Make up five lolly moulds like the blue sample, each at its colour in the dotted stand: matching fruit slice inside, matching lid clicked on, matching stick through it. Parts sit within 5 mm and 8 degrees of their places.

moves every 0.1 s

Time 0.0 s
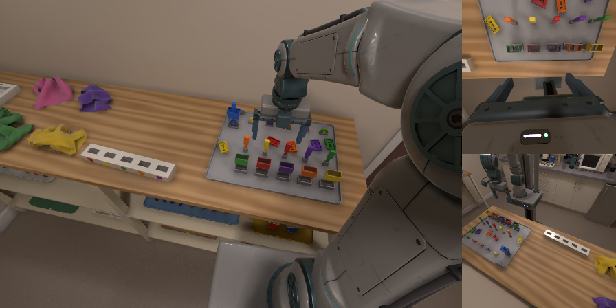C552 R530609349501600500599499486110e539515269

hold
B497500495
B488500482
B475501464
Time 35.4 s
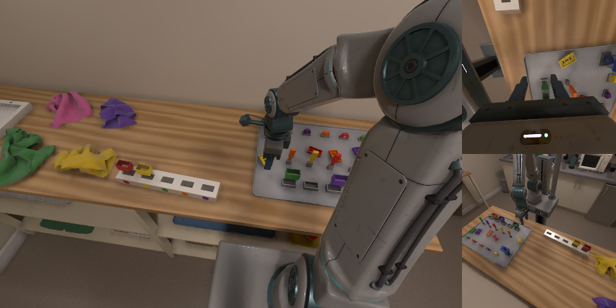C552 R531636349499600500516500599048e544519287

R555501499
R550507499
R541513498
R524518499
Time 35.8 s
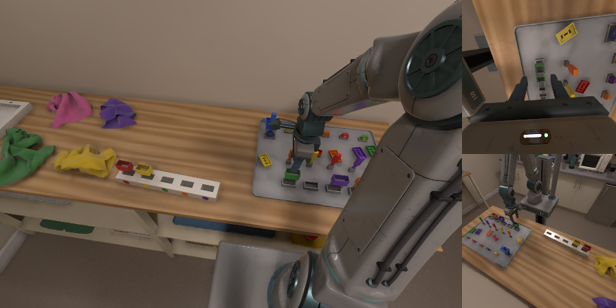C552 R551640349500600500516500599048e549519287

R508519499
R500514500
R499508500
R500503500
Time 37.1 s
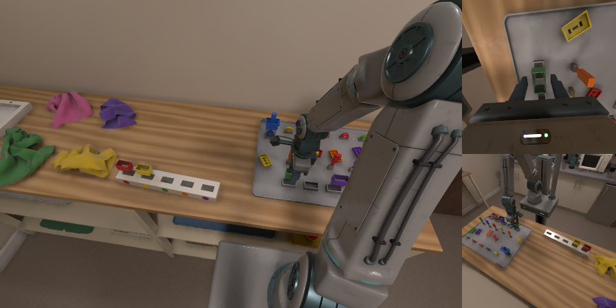C552 R552656349500600500514500599048e554525300

R500505500
hold
hold
R500499500500500500460
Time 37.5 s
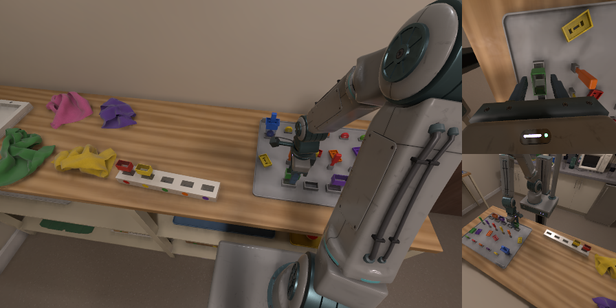C552 R552657349500600500514500599048e554525301

R500500500500500500460
R500500500500500500464
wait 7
R500496500
R500490500
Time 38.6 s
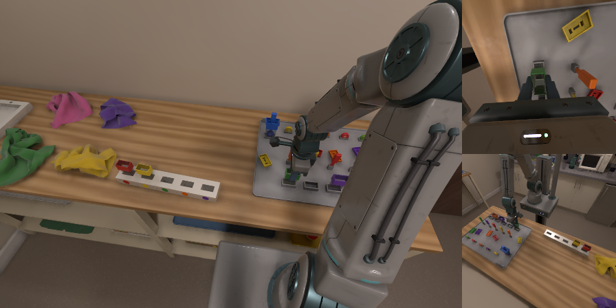C552 R552656349500600500514500599025e554525300

R500482500
R497477500
R482476501
R465478501
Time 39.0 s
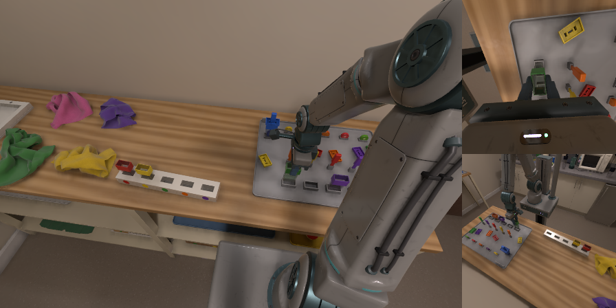C552 R549647349500600500514500599025e551522293

R452483500500500500500
R447489499500501500500
R446493500
R446495500500501501500
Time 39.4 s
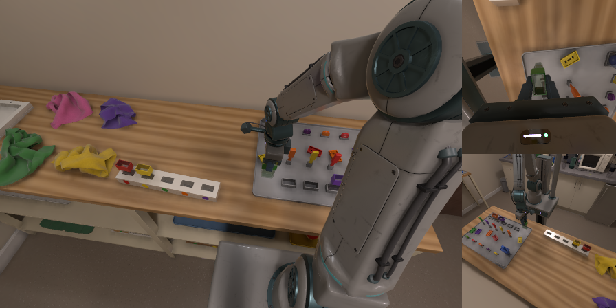C552 R527642349501600500515500599025e543520291

R446495500
R446495500499501501500
R446495500
R446496500500501500500
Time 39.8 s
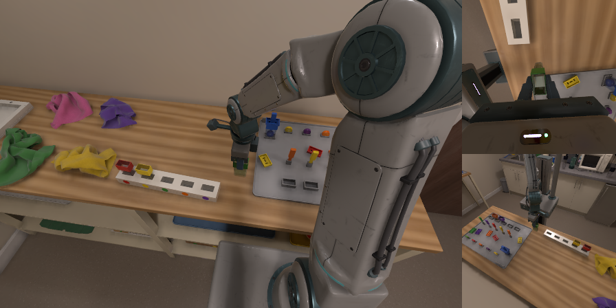C552 R503639349500600499517501599025e536521294

R446496500500501500500
R445496500
R446496500500501500500
R446496500
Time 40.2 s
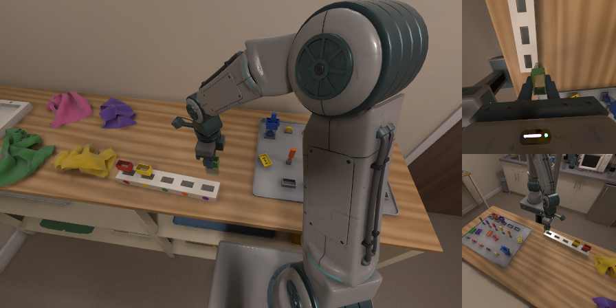C552 R480638349501600500518500598025e527525300

R446496500500501501500
R446497500
R446498500500501500500
R447500499500501500500
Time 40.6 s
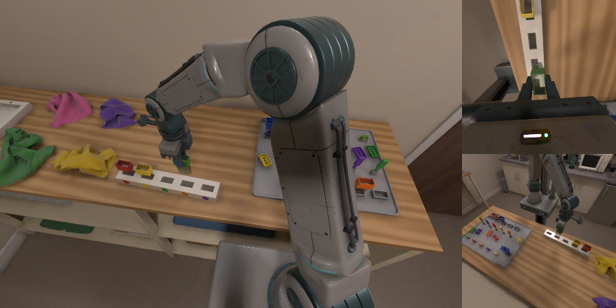C552 R456636349500600499520501598025e515531306

R453506499
R464512500
R480516500
R493517500
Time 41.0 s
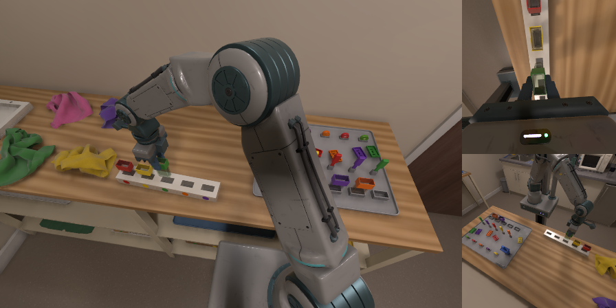C552 R441641349500600499520501598025e505538310

R500513500
R501507500
R501503500
hold
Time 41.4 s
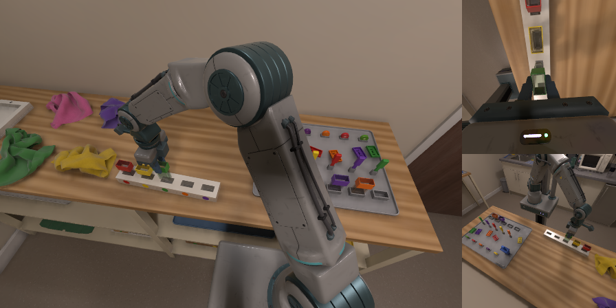C552 R440644349500600499520501598025e504540312

hold
R500500500
hold
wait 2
R501505500
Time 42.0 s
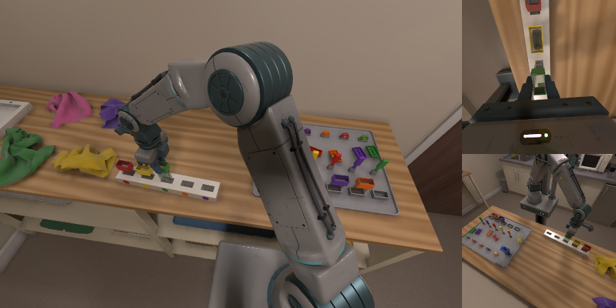C552 R440645349500600499520501598025e504540312

R501512501
R501517501
R501519500
R501518499
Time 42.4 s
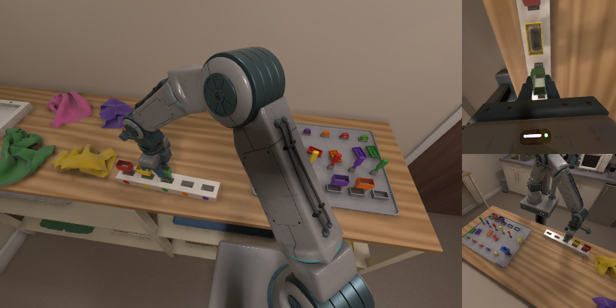C552 R441652349500600499520501598025e502542314

R501515499
R500509500
hold
hold
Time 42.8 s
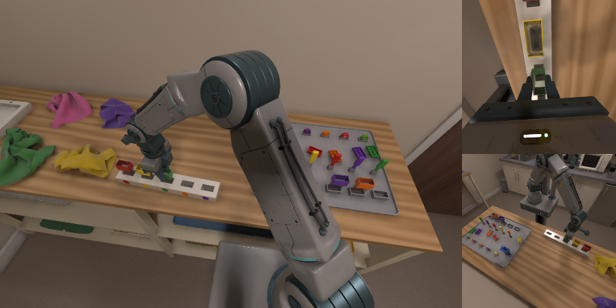C552 R441655349500600499520501598025e501544315

R500500500500500500523
hold
hold
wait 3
R500496500
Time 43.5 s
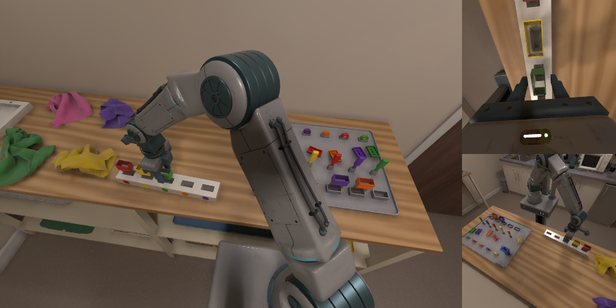C552 R441655349500600499520501598048e501544315

R500491500
R500483500
R503478500
R519477499
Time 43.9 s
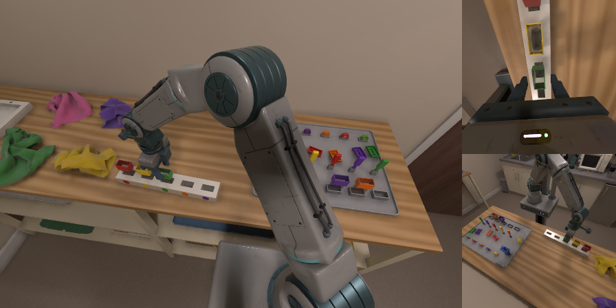C552 R441649349500600499520501598048e503541313

R536479498
R548484498
R552490497
R553495497
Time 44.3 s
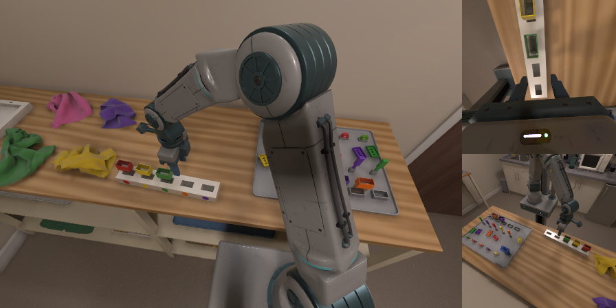C552 R460642348500600500520500598048e516531307

R554496497
R555496497500499500500
R554496497
R554497497
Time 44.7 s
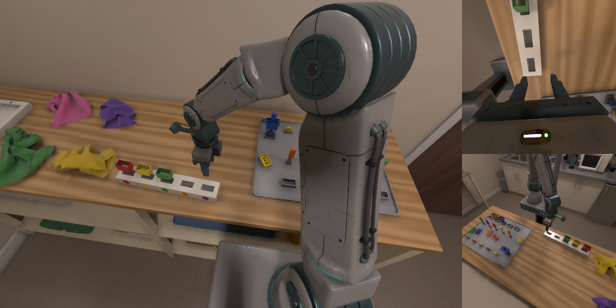C552 R483641347500600500519500598048e528524299

R554497497
R554497497
R554497497
R554497497500499500500
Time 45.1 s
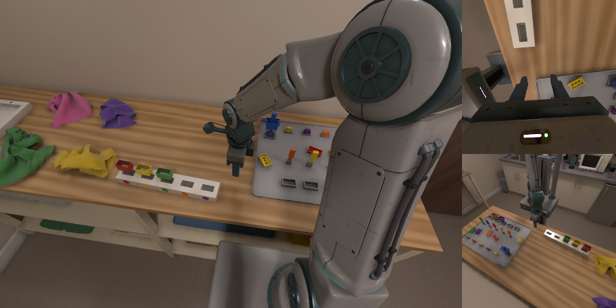C552 R507640346500600499519501598048e537520291

R554497497
R555497497
R554497497500500499500
R554497498
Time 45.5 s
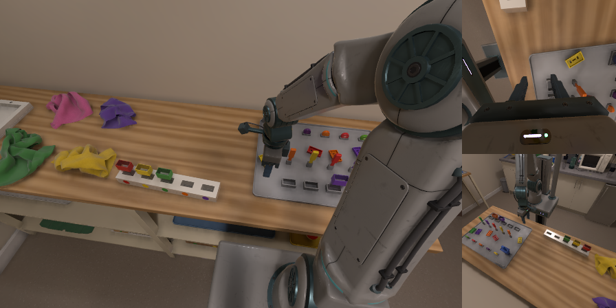C552 R530639344499600499518501598048e543518284

R554497497500499499500
R554497497
R555498497
R555498497
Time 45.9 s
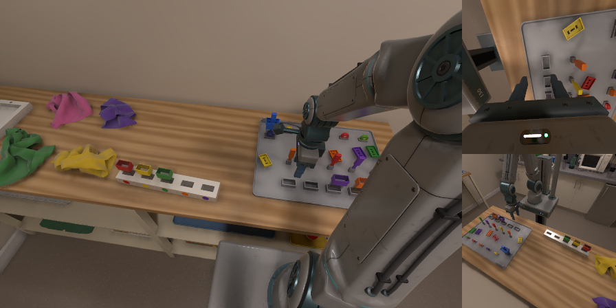C552 R554637343500600499517501599048e549517281

R554498497501499500500
R554497497
R554497497
R554498497500500499500
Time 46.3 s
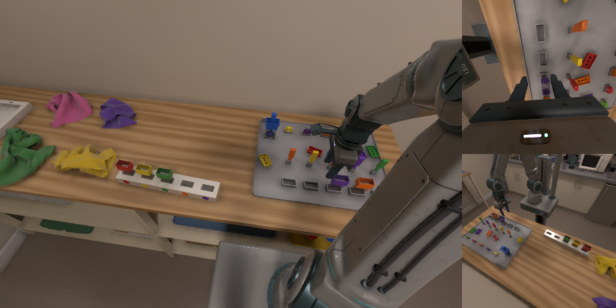C552 R577636341499600500516500599048e555518281

R554499497
R554500497
R553502497
R548508497500499499500
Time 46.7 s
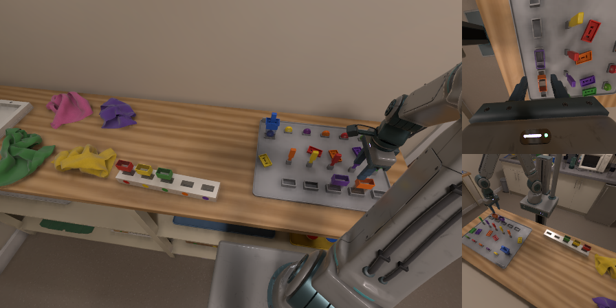C552 R600636340499600500516500599048e564521284

R538514498
R521518499
R507519499
R500514499
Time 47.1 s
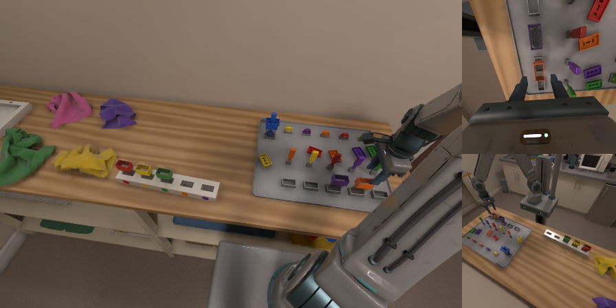C552 R611643339500600500515500599048e572525289

R499508500
R500504501
hold
hold
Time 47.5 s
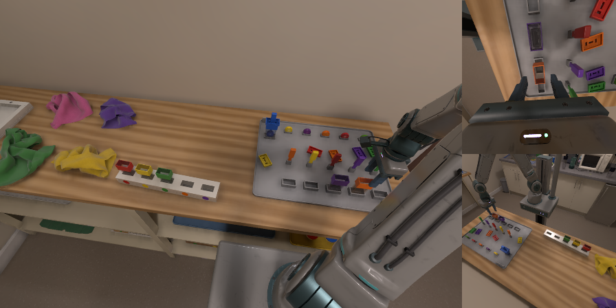C552 R611646340500600500515500599048e573526290

hold
R500506500
R500514500
R501521500500499500500
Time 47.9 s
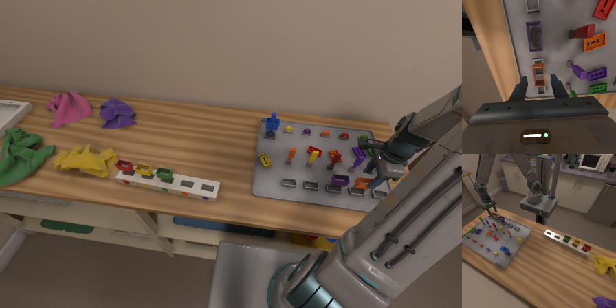C552 R611650340500600500515500599048e575527291

R500523500
R500518500
R500512500
hold
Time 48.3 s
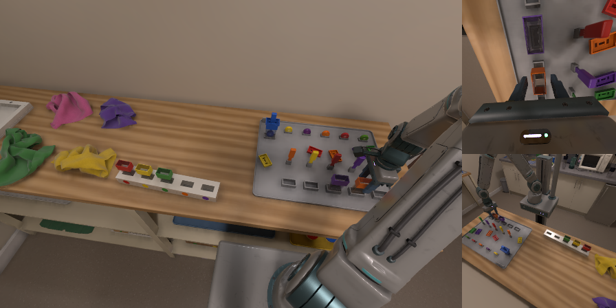C552 R611657340500600500514500599048e578530295

hold
hold
R500500500500500500460
R500500500500500500460
R500500500500500500461
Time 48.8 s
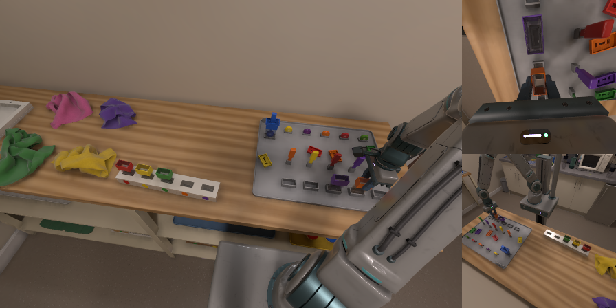C552 R611657340500600500514500599025e578530295

hold
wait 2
R500496500
R500490500
R500482500
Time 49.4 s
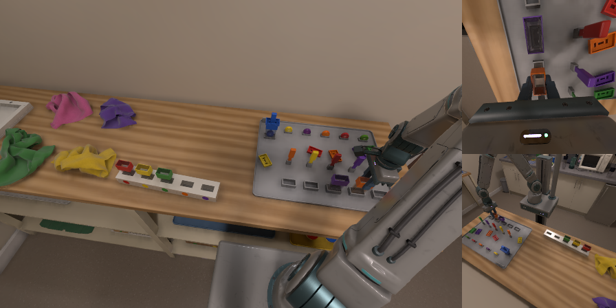C552 R611655340500600500514500599025e578529294

R499475500
R496464501
R491455501
R481454501
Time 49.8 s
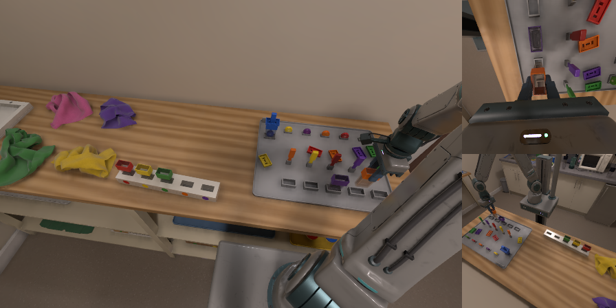C552 R609640340501600500514500599025e570524287

R469459501
R459469502500501501500
R452479502
R449488502
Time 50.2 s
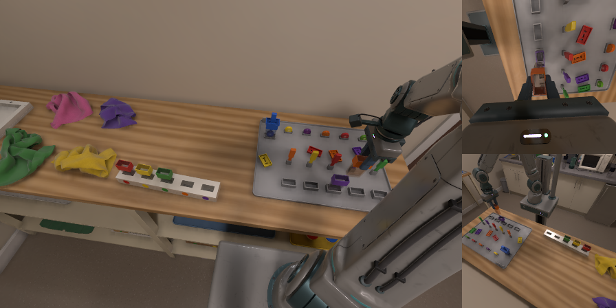C552 R593626340500600501515499599025e557518278

R447494502
R446498502499501501500
R446500502
R446501502
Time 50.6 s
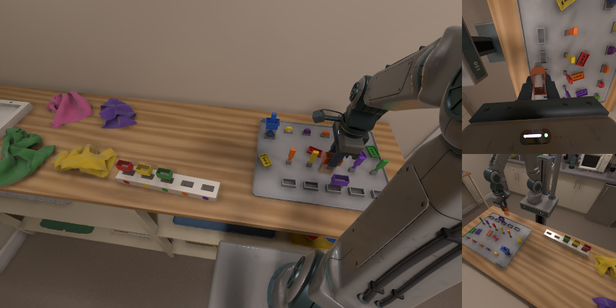C552 R569625341500600500516500599025e548515273

R446501502500501500500
R446501502
R446501502
R447501502
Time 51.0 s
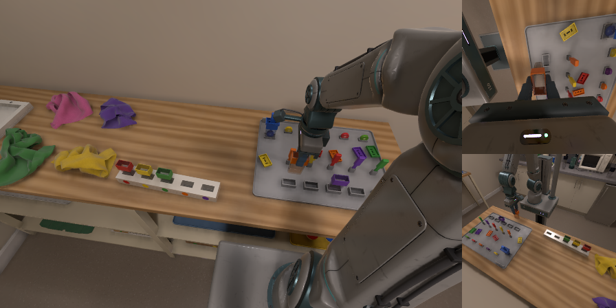C552 R546625342501600500517500599025e543515272

R446501502500501501500
R446501502
R446501502
R446501502
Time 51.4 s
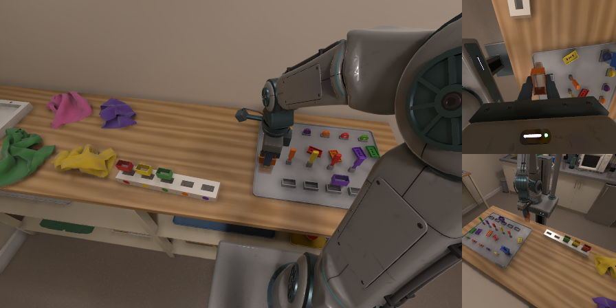C552 R523626343501600500518500598025e540515275

R446501502500501501500
R447501502
R447502502
R446502501
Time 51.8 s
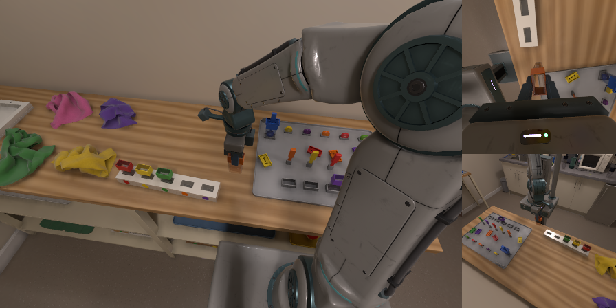C552 R499626344500600500519500598025e537517283

R446502501500501500500
R446504502
R447507502
R449512502
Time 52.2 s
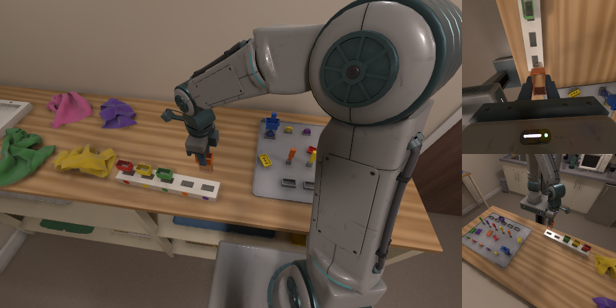C552 R476628345501600500520500598025e530522295

R452518501
R463526501
R477530501500501500500
R490527500
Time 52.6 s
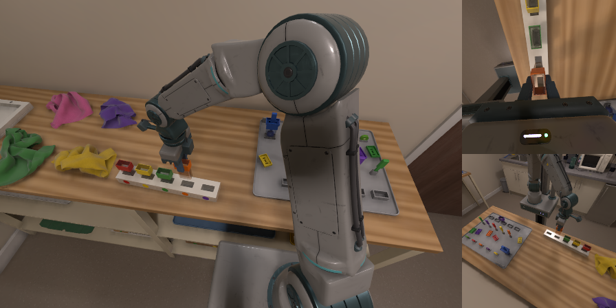C552 R460638345501600500521500598025e520530306

R498521499500500501500
R501513499
R501506500
R500503500
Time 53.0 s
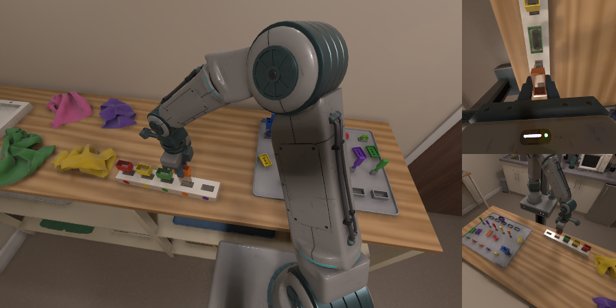C552 R459645345500600500521500598025e518532309

hold
hold
hold
hold
R501505500
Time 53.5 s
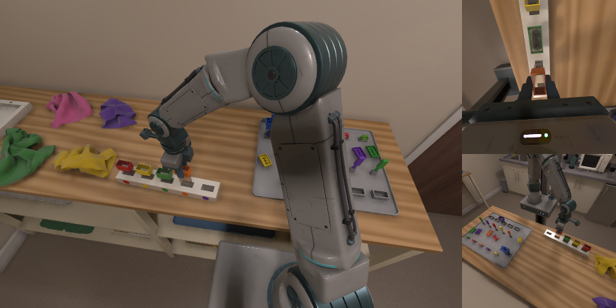C552 R459645345500600500521500598025e518532309

R502509500
R502511500
R501511500
R501514500
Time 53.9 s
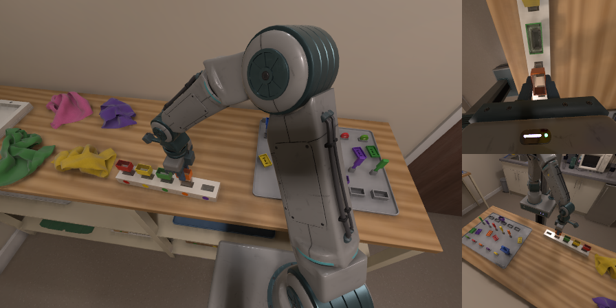C552 R459650345500600500521500598025e516534311

R501517500
R500515500
R500511500
hold
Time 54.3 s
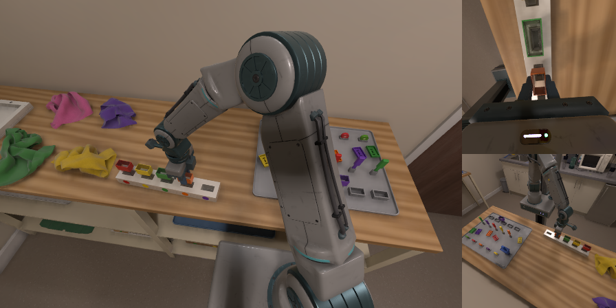C552 R459656345500600500521500598025e514537314

hold
hold
R500501500500500500523
hold
hold
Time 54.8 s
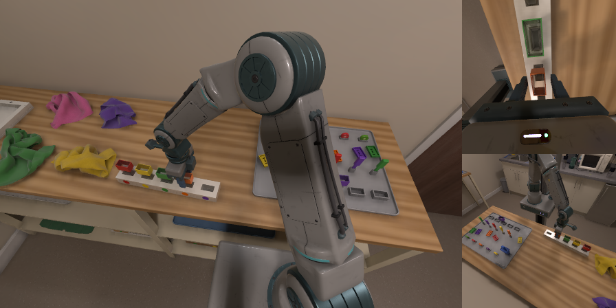C552 R459656345500600500521500598048e514537314

hold
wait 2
R500496500
R500491500
R500483500
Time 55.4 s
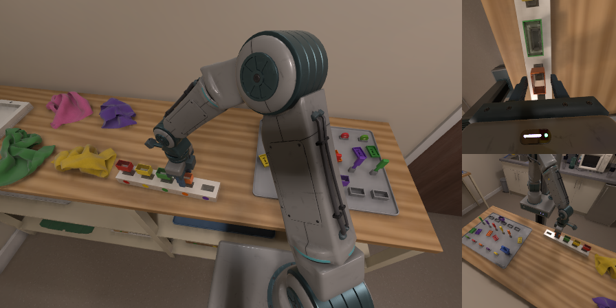C552 R459654345500600500521500598048e515536313

R503478500
R518477500
R535479499
R546484499
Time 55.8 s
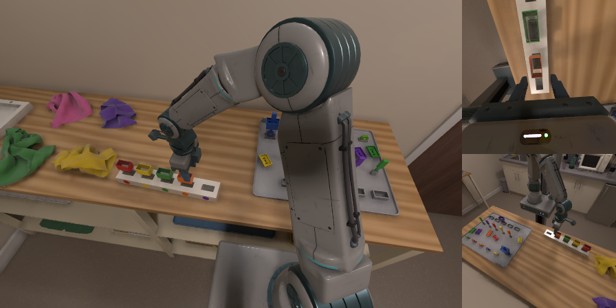C552 R467645345500600500521500598048e522530307

R551489499500499500500
R552493499
R553494500
R553495499
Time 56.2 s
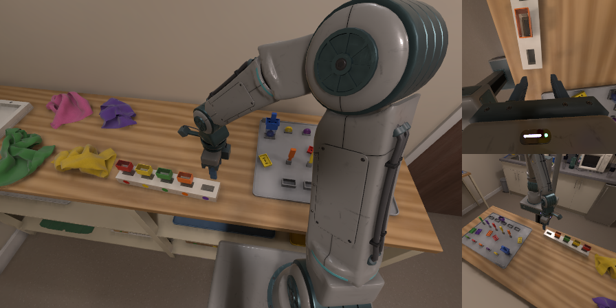C552 R489642345500600500520500598048e534523299

R552496499500499500500
R552496499
R553496499
R553496499
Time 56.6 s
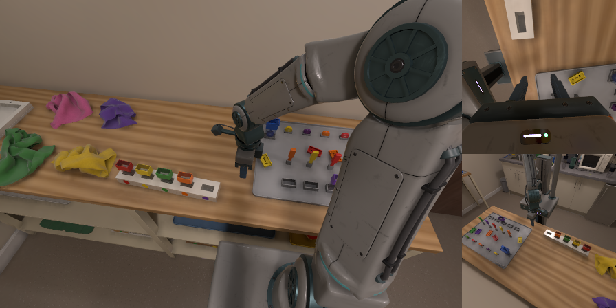C552 R512640344499600500519500598048e542519290

R553496500500499499500
R553496500
R553496499
R553497499500499500500
